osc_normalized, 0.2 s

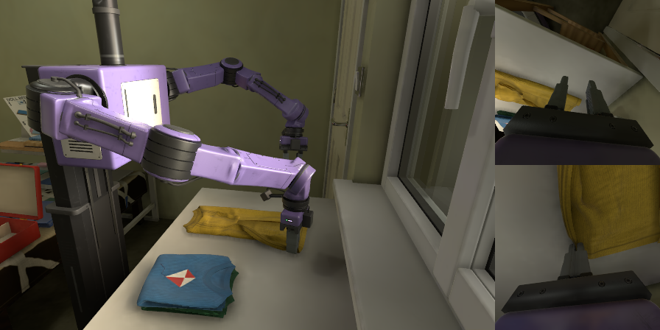R 569 -77 774, 0 1 -100, 23 97 1, 3. L 542 259 874, 0 -21 -98, 97 22 -4, 36. Base. Camera 581 -794 1258, -18 93 -33, 98 19 1

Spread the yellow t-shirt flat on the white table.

[0.024, 0.006, 0.022, -0.024, -0.012, 0.043, 1.00, 0.000, 0.000, 0.000, 0.000, 0.000, 0.000, 0.23, 0.000, 0.000, 0.000]
